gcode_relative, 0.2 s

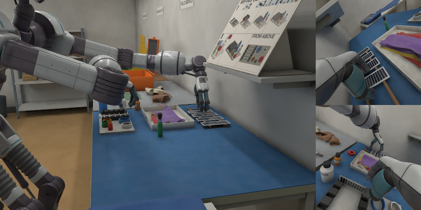R 439 326 92, 1 15 -99, 94 33 6, 28, tips 22 34 153, 30 82 155, 6 82 154. L 826 480 44, 1 -2 -100, -29 96 -2, 63, tips 21 -16 153, 30 -100 154, 6 -101 154. Base. Camera 847 -1097 455, -16 96 -25, 99 16 -2

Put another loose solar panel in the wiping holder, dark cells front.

T1 G91 G1 X0.0 Y0.0 Z0.0 A0.0 B0.0 C0.0 S28.1
T2 G91 G1 X-1.0 Y2.8 Z-6.4
